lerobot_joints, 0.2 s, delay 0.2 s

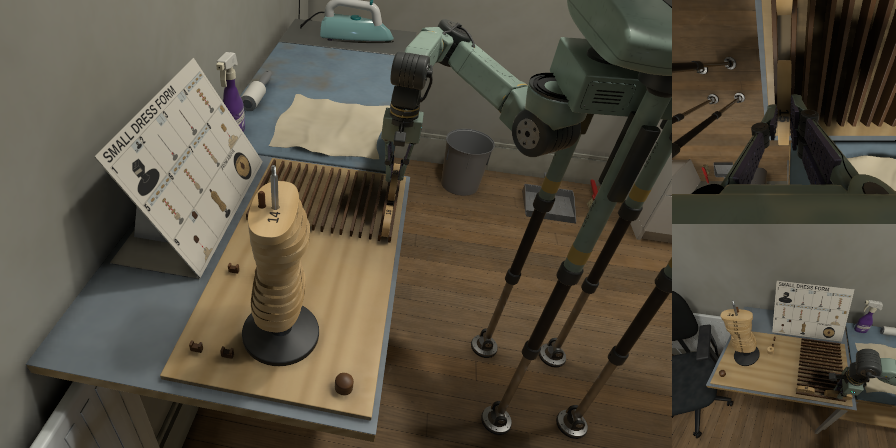R joints 59 100 -70 132 -69 97 -8, 555 59 71, 0 3 -100, 99 -11 0, 14. Torso joints 602. Base. Camera 643 1059 756, 3 -76 -65, -100 -8 4
{"j1.pos": 58.8, "j2.pos": 99.6, "j3.pos": -69.7, "j4.pos": 131.6, "j5.pos": -68.8, "j6.pos": 96.6, "j7.pos": -7.6, "grip.pos": 12, "t1.pos": 602.2, "forward.pos": 0.0, "left.pos": 0.0, "turn_left.pos": 0.0}

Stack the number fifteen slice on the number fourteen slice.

{"j1.pos": 58.4, "j2.pos": 102.1, "j3.pos": -65.2, "j4.pos": 128.9, "j5.pos": -64.3, "j6.pos": 99.1, "j7.pos": -8.1, "grip.pos": 0, "t1.pos": 602.2, "forward.pos": 0.0, "left.pos": 0.0, "turn_left.pos": 0.0}
